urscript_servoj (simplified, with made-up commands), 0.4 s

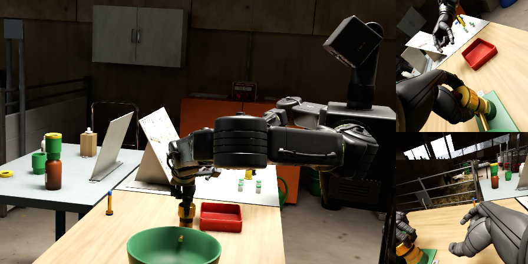R joints 92 58 -110 128 20 -28 136, 479 -53 962, 4 82 -58, 100 -5 0, 27, tips 12 12 104, 12 66 105, 5 36 62, -8 33 56, -18 33 50. L joints 106 55 -117 116 105 -38 -21, 454 130 921, 0 1 -100, -31 95 1, 38, tips 13 -16 104, 21 -66 105, 6 -67 105, -8 -34 52, -17 -33 47. Torso joints 681. Base. Camera 121 1199 1339, 28 -94 -18, -95 -29 6
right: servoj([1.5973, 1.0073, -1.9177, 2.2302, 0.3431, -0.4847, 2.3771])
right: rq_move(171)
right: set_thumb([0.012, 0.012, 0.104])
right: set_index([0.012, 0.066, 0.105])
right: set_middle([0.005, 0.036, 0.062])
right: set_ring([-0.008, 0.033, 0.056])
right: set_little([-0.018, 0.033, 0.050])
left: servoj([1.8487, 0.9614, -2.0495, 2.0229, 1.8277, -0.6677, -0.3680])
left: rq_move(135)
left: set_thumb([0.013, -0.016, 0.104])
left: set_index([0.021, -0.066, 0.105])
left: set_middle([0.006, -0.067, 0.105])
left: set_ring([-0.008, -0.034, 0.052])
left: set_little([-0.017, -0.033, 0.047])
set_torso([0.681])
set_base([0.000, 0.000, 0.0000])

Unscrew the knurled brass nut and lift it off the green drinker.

right: servoj([1.5922, 1.0057, -1.9165, 2.2278, 0.3384, -0.4847, 2.3791])
right: rq_move(170)
right: set_middle([0.006, 0.036, 0.062])
right: set_little([-0.018, 0.032, 0.050])
left: servoj([1.7783, 0.9462, -1.9670, 2.2800, 0.9101, -0.9901, 1.1830])
left: rq_move(183)
left: set_thumb([0.017, -0.053, 0.090])
left: set_index([0.018, -0.046, 0.100])
left: set_middle([0.005, -0.046, 0.098])
left: set_ring([-0.008, -0.034, 0.049])
left: set_little([-0.017, -0.033, 0.045])
set_torso([0.682])
set_base([0.000, 0.000, 0.0003])
